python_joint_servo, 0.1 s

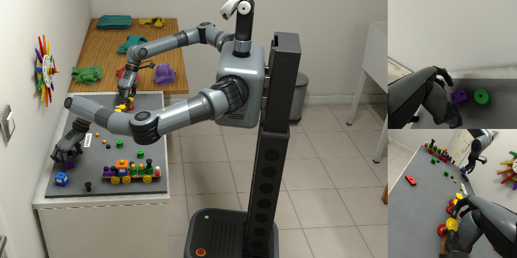R joints 48 73 -54 105 106 -54 -42, 551 -212 64, -1 0 -100, 29 96 0, 16, tips 16 24 107, 26 67 109, 6 45 64, -14 43 57. L joints 66 52 -67 73 -134 83 -88, 664 259 49, 0 0 -100, -58 -82 0, 26, tips 17 -17 108, 27 -75 109, 6 -44 75, -13 -40 67. Torso joints 613. Base. Camera 27 1480 1073, 10 -83 -55, -99 -14 3
right.servo_j([0.830, 1.275, -0.938, 1.825, 1.848, -0.945, -0.734])
right.gripper.move(0.016)
right.move_thumb(0.016, 0.024, 0.107)
right.move_index(0.026, 0.067, 0.109)
right.move_middle(0.006, 0.045, 0.064)
right.move_ring(-0.014, 0.043, 0.057)
left.servo_j([1.152, 0.906, -1.162, 1.275, -2.342, 1.453, -1.528])
left.gripper.move(0.026)
left.move_thumb(0.017, -0.017, 0.108)
left.move_index(0.027, -0.075, 0.109)
left.move_middle(0.006, -0.044, 0.075)
left.move_ring(-0.013, -0.040, 0.067)
torso.move(0.613)
base.move(0.000, 0.000, 0.000)

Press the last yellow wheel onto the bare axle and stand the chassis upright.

right.servo_j([0.819, 1.244, -0.957, 1.788, 1.842, -0.943, -0.756])
right.gripper.move(0.001)
right.move_thumb(0.021, 0.053, 0.094)
right.move_index(0.023, 0.039, 0.090)
right.move_ring(-0.014, 0.043, 0.056)
left.servo_j([1.158, 0.887, -1.163, 1.245, -2.343, 1.454, -1.538])
left.move_middle(0.006, -0.043, 0.074)
left.move_ring(-0.013, -0.040, 0.066)
torso.move(0.611)
